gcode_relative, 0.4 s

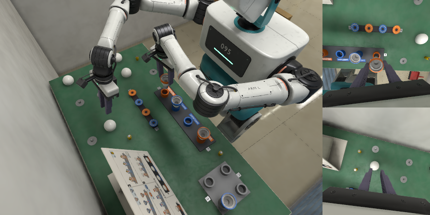R 587 -161 146, 20 2 -98, 10 -99 0, 30. L 282 -164 139, -10 -2 -100, 19 -98 0, 53. Base. Camera 639 329 848, -30 -44 -85, -84 54 1

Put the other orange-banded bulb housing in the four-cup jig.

T2 G91 G1 X-0.7 Y-3.1 Z-14.9 A0.0 B0.0 C0.0 S42.6
